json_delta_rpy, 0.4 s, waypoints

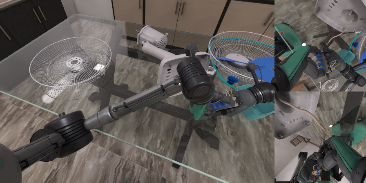R 449 -164 143, -44 85 30, 4 35 -94, 0, tips 16 39 105, 19 52 107, 7 45 63, -10 43 56, -22 42 51. L 417 -175 170, 22 -89 -40, -13 -43 89, 54, tips 11 -12 124, 26 -83 125, 6 -78 125, -10 -43 56, -22 -41 51. Camera 128 16 542, 62 14 -77, 20 -98 -2

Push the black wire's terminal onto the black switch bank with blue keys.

{"right": {"position": {"x": -4.2, "y": 7.2, "z": 2.8}, "rotation": {"roll": 0.2, "pitch": -0.1, "yaw": 0.1}, "thumb": {"thumb_x": 4.4, "thumb_y": 21.2, "thumb_z": -13.0}, "index": {"index_x": 3.9, "index_y": -20.9, "index_z": -14.4}, "middle": {"middle_x": 0.0, "middle_y": 0.1, "middle_z": 0.0}, "ring": {"ring_x": -0.2, "ring_y": -0.4, "ring_z": 0.7}, "little": {"little_x": 0.5, "little_y": -0.4, "little_z": 0.7}}, "left": {"position": {"x": 0.2, "y": -1.5, "z": -0.5}, "rotation": {"roll": -0.5, "pitch": 0.0, "yaw": -0.5}, "grip": 0.41, "thumb": {"thumb_x": 7.0, "thumb_y": -43.5, "thumb_z": -12.9}, "index": {"index_x": -3.6, "index_y": 25.9, "index_z": -4.5}, "middle": {"middle_x": 0.1, "middle_y": 17.4, "middle_z": -5.6}, "ring": {"ring_x": -0.1, "ring_y": -0.2, "ring_z": -0.1}, "little": {"little_x": 0.3, "little_y": 0.0, "little_z": -0.1}}}
